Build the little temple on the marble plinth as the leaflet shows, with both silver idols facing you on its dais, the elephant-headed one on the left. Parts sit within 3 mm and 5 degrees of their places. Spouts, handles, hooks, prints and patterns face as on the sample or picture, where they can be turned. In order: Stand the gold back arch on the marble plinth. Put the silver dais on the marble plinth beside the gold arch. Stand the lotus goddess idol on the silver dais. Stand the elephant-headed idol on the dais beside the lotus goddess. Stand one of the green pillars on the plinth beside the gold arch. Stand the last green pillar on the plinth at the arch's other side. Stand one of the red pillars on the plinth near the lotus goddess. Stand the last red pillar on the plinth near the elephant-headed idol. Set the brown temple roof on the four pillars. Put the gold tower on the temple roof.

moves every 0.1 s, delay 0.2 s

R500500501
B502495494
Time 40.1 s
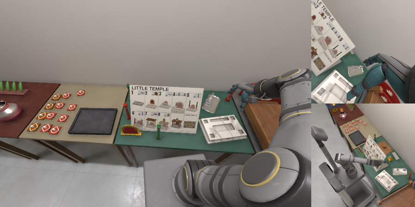C551 R587603338500600500488500599081t513490603i518589604m503590605e543548254

B507483479
B513469461
B516460450
B516459449
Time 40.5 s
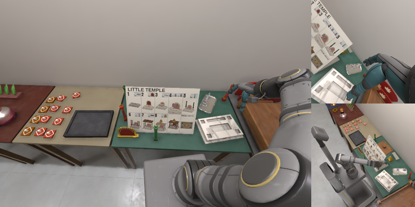C551 R595600335500600500491500600081t513490603i518589604m503590605e549545252

B514466458
B508480475
hold
hold
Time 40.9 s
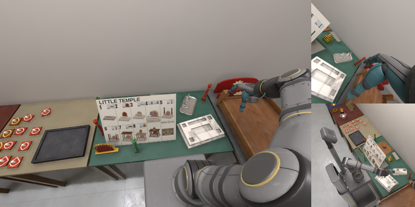C551 R589601337500600500490500600081t513490603i518589604m503590605e543546252

hold
hold
hold
hold
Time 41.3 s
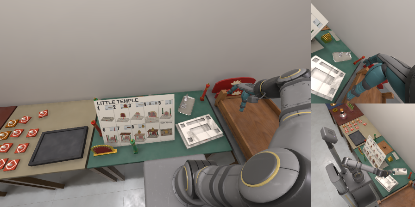C551 R587601336500600500489500599081t513490603i518589604m503590605e542546252

hold
R494500502498500500500t500505501i500495501m500494500
R487501504496500499500t500511501i500489501m500489500
R472502508493500499500t500511501i500488501m500488500
R458503511490500498500t500512500i500489500m500488500
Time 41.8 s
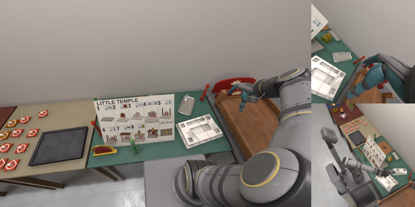C551 R585601337500600499489502599076t513495604i518583606m503584605e541546252

R444503513488500497500t500511500i500489500m500488500
R434504514486501496500t500511500i500489500m500488500
R428505512486501495500t500512500i500489500m500489500
R426505509487502493500t500507500i500497500m500498500
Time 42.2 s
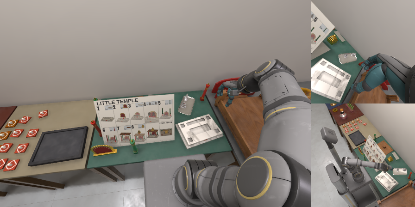C550 R572603343503599486489514598047t513509605i518569606m503569605e542546254

R425505505489502492500t500499500i500498500m500499500
R425504502491502492500t500502500i500498500m500497500
R425504498495501493500t500508499i500493499m500496499
R426504495499501494500t501520495i500486497m500493498
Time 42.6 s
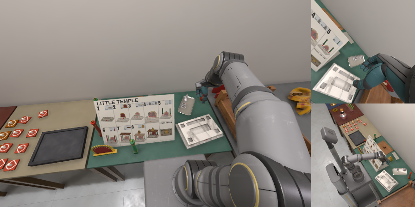C551 R546603341511596473493528596038t513514605i518563606m503564605e537545252

R426504492502501495500t500501500i500499500m500499500
R426504490505500495500i500504501
R426504490507500496500i500507501
R426505489508500496500
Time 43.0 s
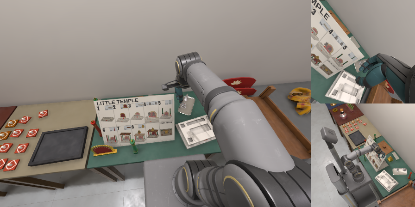C551 R522605340518595473496528596025t513521604i518558605m503560605e535546251

R427506488508500497500
R427506487508500497500
R427507487508500498500
R427508486509500498500
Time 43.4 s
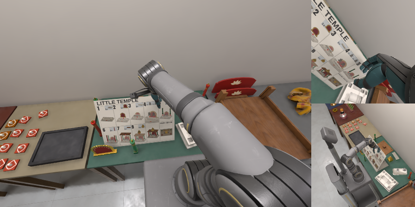C551 R498607336523596481497520598031t513518605i518561605m503561605e533545254

R427509485509499499500
R428511484508499500500
R429513482508499501500
R430515481508499501500
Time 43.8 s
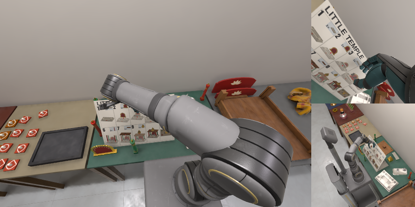C551 R475609332526596491496511599031t513518605i518561605m503561605e530544267

R432519479507499502500
R435523476506498504500
R440530472505498506500
R446536469503497509500
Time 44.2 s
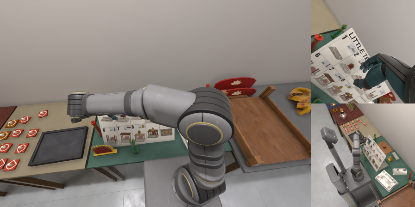C551 R453615325525597498495503600031t513518605i518561605m503561605e520549285

R455543466501496511500
R463547464498495513500
R475549465496494514500
R484547468495495514500
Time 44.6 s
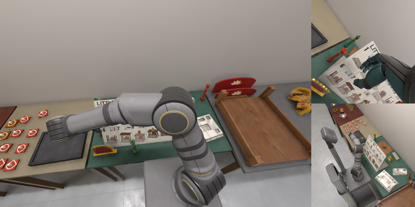C551 R436628315515599502491500600031t513518605i518561605m503561605e509556290

R492538476495496511500
R497528484496497507500e496505505
R500516492
R501507497499499502500
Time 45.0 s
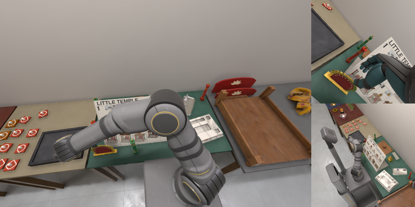C551 R431641306502600497486503599031t513518605i518561605m503561605e506558291

hold
hold
hold
hold
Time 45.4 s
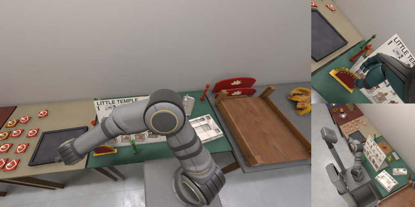C551 R431643305501600496485504599031t513518605i518561605m503561605e506558292

hold
hold
R501499502
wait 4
Re500502504
Re501506512
Re501510520
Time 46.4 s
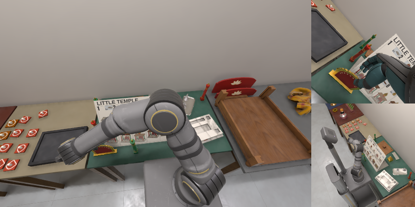C551 R431643305501600496485504599031t513518605i518561605m503561605e506558292

Re502514524
Re501513521
hold
hold
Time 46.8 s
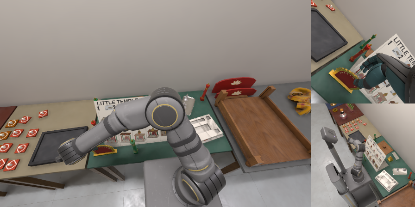C551 R431643305501600496485504599031t513518605i518561605m503561605e507562299

hold
hold
Rt500502500
R501503500t500506500i500495500m500495500
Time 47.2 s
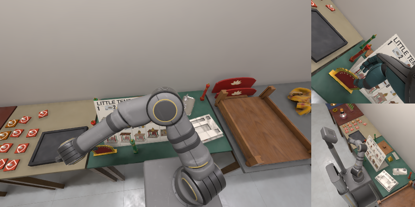C551 R431643305501600496485504599031t513518605i518561605m503561605e507563300

R502507500
R502516500t500505500m500495500
R502523500500500501500t500504500i500495500m500495500
R502529500t500504500m500495500
R502530500t500504500i500495500m500495500
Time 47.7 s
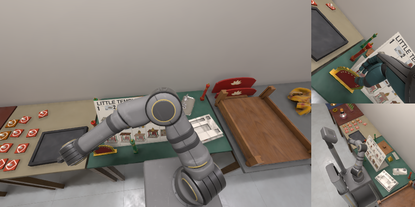C551 R431648305501600496485504599019t513524605i518556605m504555605e505564301

R502526500t500505500i500495500m500495500e490513506
R501518500t500505500i500495500m500495500
R501511500t500505500i500495500m500495500
Rt500505500i500495500m500495500
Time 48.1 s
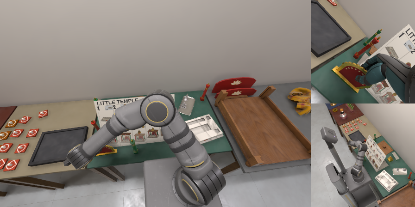C551 R432656305500600496485504599007t513529605i518550605m504549605e502568302

Rt500505500i500495500m500495500
Rt500501500i500495500m500499500
R501499501t500507497i500496498m500498498
R501498501t501514494i499493496m500496497
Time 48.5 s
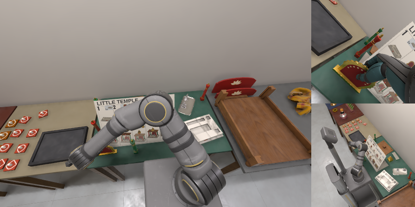C551 R432657305500600497485503599001t513532605i518546606m503545606e502568303

R501496501t502518492i499491495m500495497
R501492501t502517493
R500489500i499489496m501494498
R501487500t501515494m501494497
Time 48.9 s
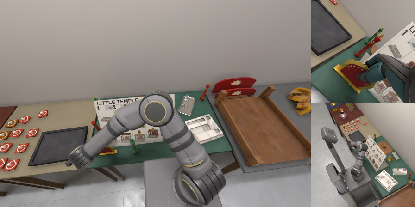C551 R432657305500600496485504599000t513534604i518546605m503545605e502568302

R501489500i499489495
R501492501
hold
hold
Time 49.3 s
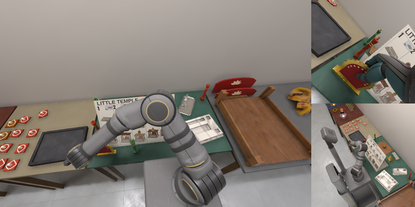C551 R432654305500600496485503599000t513534604i518545605m504545605e504566302

hold
R502492501
R505485503499499500500
R511472508497496499500
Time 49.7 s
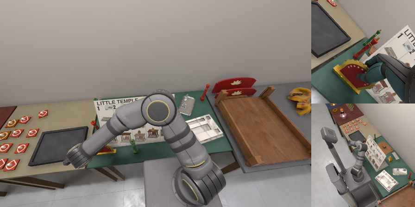C551 R432653305500600496485504599000t513534604i518545605m504545605e504566302

R518460513496494498500e535478499
R527450518494492497500e547474496
R534444522493491496500e554473492
R540445526493490494500e556475488
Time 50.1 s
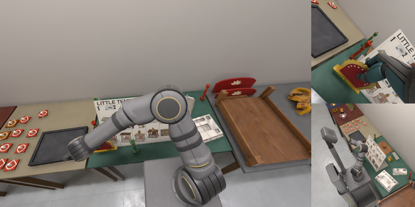C551 R437643308502600493480508598000t513534604i518545605m504545605e514560301

R545448529493491493500e555481488
R550455532493492492500e553488491
R554461535494493492500e551495496
R557465537494494492500e550501500
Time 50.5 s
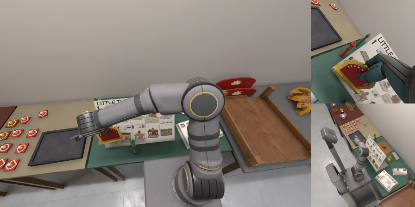C551 R450626317510598485471517594000t513534604i518545605m504545605e531553298

R558467539495496493500e549506503
R559467539495498496500
R560467538496500498500
R563469534496501500500
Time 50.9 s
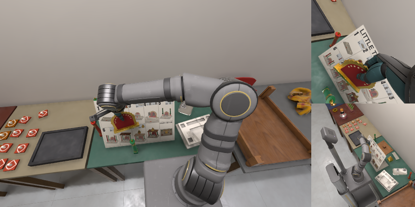C551 R468616328518597481468524591000t513534604i518545605m504545605e547554298

R566472529496501502500
R569477525496502502500e555523492
R572482522497502503500e554525489
R573488518497502502500e551527485
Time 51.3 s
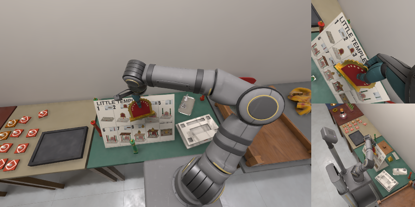C551 R488608339516596476467528590000t513534604i518545605m504545605e565561298

R575493515497502502500
R575501512497501501500
R574507510
R572516508498500501500
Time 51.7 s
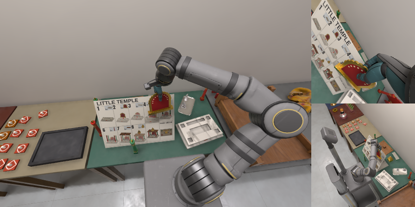C551 R512606344513595473468530590000t513533604i518545605m504545605e581570292

R570523506e535534471
R567531506500500501500e532537470
R564537506501500501500
R559544508502500502500
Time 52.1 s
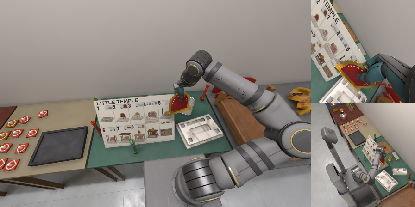C551 R534611345511595472469530590000t513533604i518545605m504545605e592579281

R554548511503500503500
R548553513504500505500
R544555514505500505500e513541479
R536553513505500505500
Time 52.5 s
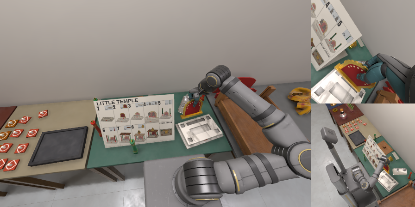C550 R555627351508596475467527591000t513533604i518545605m504545605e601591275

R528547512504500504500
R517537508503500503500
R509526505
R504515502
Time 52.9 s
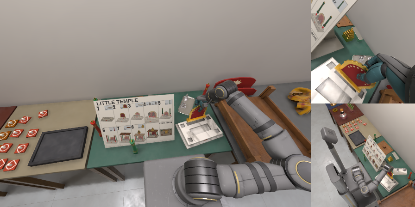C550 R565643355503598479466521592000t513533604i518545605m504545605e604602270

hold
hold
hold
hold
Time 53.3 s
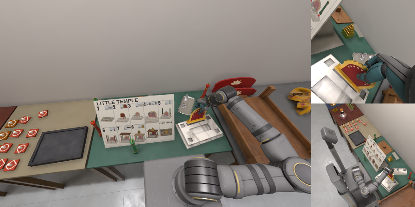C550 R566647356502598480466520592000t513533604i518545605m504545605e604604269

hold
hold
R499499500
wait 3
R499499501499500500500
R499499501497499500500
R499499501495499499500
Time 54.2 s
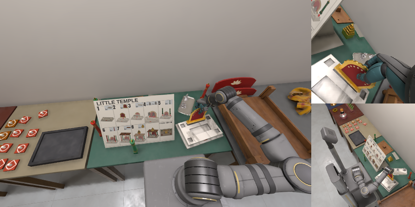C550 R566647356502598480466520592000t513533604i518545605m504545605e604604269

R500499502493498499500
R500500502494498499500
R499500502495498499500
hold
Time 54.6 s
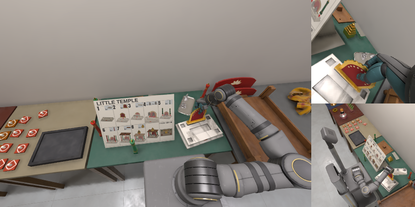C550 R566647356503596474465526590000t513533604i518545605m504545605e604602273

hold
hold
hold
R501499500
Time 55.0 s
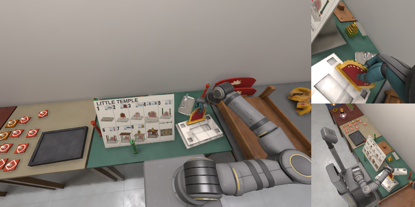C550 R566647356504596472464528589000t513533604i518545605m504545605e604602274

R501500500501501500500
R501502500e501506498
R500503500e501505498
R499503501
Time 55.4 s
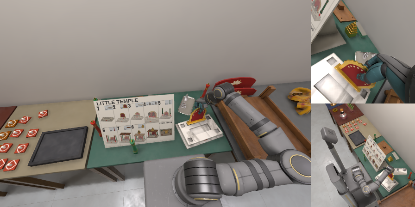C550 R566648356504596472465527589000t513533604i518545605m504545605e604602274

hold
R499501502
R500500503
R501500503
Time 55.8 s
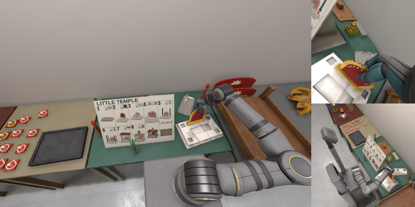C550 R566649356504596472465527590000t513533604i518545605m504545605e604603274

R502500502502500500500
R503501499505500501500
R503501496508500502500
R502502495509500502500
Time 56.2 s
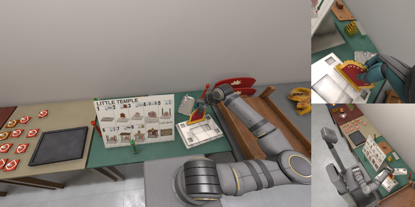C550 R566649357504597474465525590000t513533604i518545605m504545605e604604273

R501502495509500502500
R500502495508500501500
R499503495508500500500
R499503495508500500500
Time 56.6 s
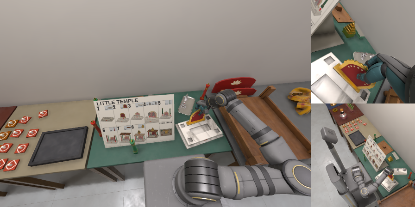C550 R567650355502599484464515592000t513533604i518545605m504545605e605607266

R499503495508500500500
R499502495508500500500e499511481
R499502495508500500500
R499501496
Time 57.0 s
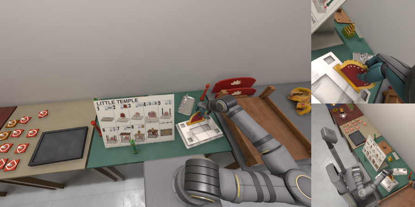C550 R567652354502600493464507593000t513533604i518545605m504545605e604609260

R499500498
hold
hold
hold
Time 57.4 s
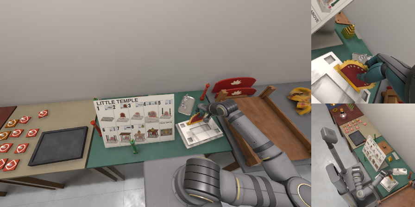C550 R566652353502600498464503593000t513533604i518545605m504545605e604611257

hold
R500501500t501508497i500495498m500498499
Rt499500500i500499500m500499500
Rt500499500i500501500m500501500
Rt500499500i500502500m500502500
Rt500498500i500502500m500503500
R500500501t500497500i500503500m500503500
Rt500492500i500508500m500508500
Rt500487500i500513500m500512500
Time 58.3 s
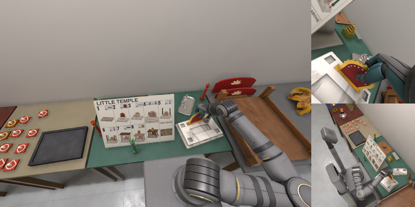C550 R566652353502600498464503593005t513531605i518548605m504548605e604611257

Rt500483500i500517500m500513500
Rt500482500i500518500m500514500
Rt500481500i500518500m500516501
Rm500516500
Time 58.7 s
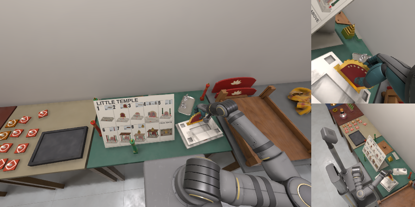C550 R566652353502600498464503593033t513516605i518563605m504561605e604611257

hold
hold
R500497500
R499491500
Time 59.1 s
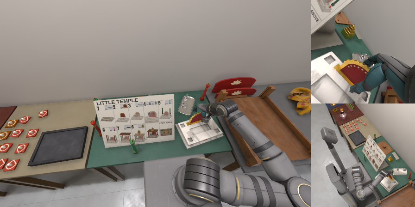C550 R566652353502600498464503593064t513501605i518578605m504578605e604611257

R499482500
R499472501
R498465504500501501500e501489506
R495463509500502502500e501488514
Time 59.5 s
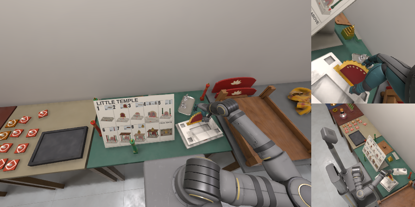C550 R566649353502600498464503593066t513500605i518578605m504579605e604609257

R488467520500504505500e502488524
R480473534501506509500e502491536
R473483546502508512500
R468494553503509514500
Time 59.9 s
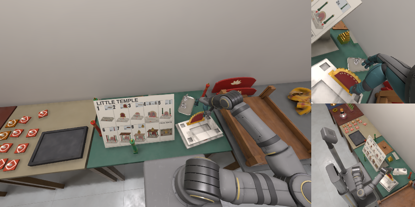C550 R564638357499600498467502594066t513500605i518578605m504579605e604605264

R467503557503510514500
R467510559503510514500e492505551
R467514559502510513500e488509553
R466517558502510513500e485511551
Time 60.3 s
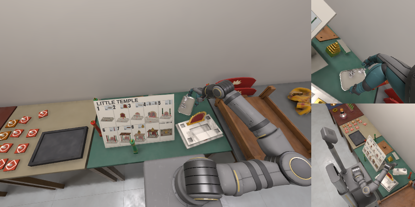C550 R554636373484599501477495597066t513500605i518578605m504579605e603605280

R463521555502509512500e482511549
R459524550502508511500e480514546
R455528543502507510500e478514544
R451533536501506508500
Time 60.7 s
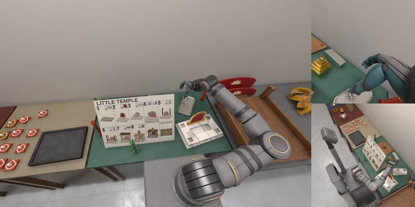C550 R543640391470595505488491599066t513500605i518578605m504579605e598608297

R447537528501505506500
R445538522501504505500e473517534
R447538516501503504500e473520530
R452537511500502503500e475521524
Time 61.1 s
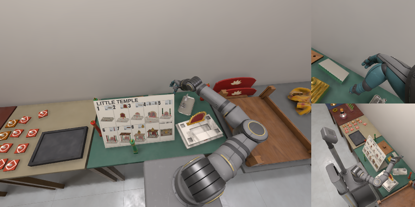C550 R527651403463592507495490599066t513500605i518578605m504579605e590612309

R461531507500501502500
R473525504
R484516502
R492509500
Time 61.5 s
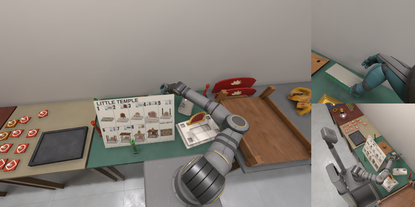C551 R508663405460591508496490599066t513500605i518578605m504579605e580619315

hold
hold
hold
R501502500t500502500i500498500m500497500
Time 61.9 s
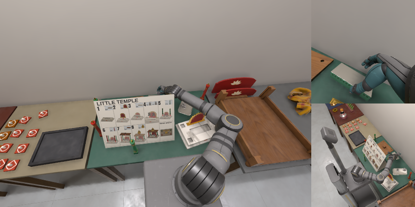C551 R506666405459591508496490599066t513500605i518578605m504579605e579620316

R501506500t500504500i500495500m500495500
R501512500m500495500
R501516501500501501500t500504500i500495500m500495500
R501516501t500504500i500495500m500495500
